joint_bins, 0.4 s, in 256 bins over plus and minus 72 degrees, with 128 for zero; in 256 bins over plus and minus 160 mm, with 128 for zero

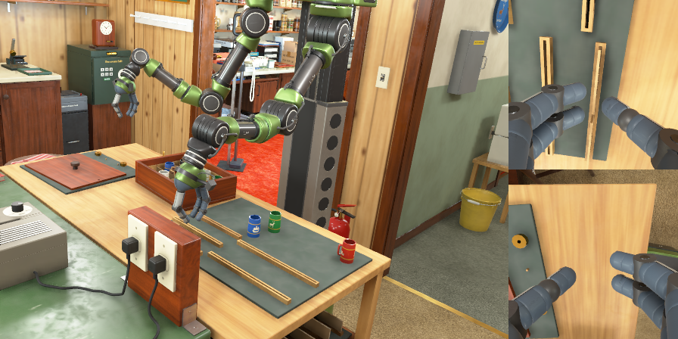R joints 30 19 105 27 -93 143, 555 -433 168, 0 0 -100, -96 -27 0, 30, tips 0 -24 146, 12 23 147, -12 23 147. L joints 21 42 57 6 -65 169, 718 449 111, -8 -2 -100, 98 18 -9, 14, tips 0 16 145, 12 -15 147, -12 -14 146. Torso joints 693. Base. Camera 1301 1477 675, -57 -75 -34, -81 58 9

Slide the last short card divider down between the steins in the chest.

128 128 128 128 128 128 60 128 128 128 128 128 128 128 128 128 128 128 120 128 137 127 28 128 128 128 128 128 128 128 128 128 128 128 128 128
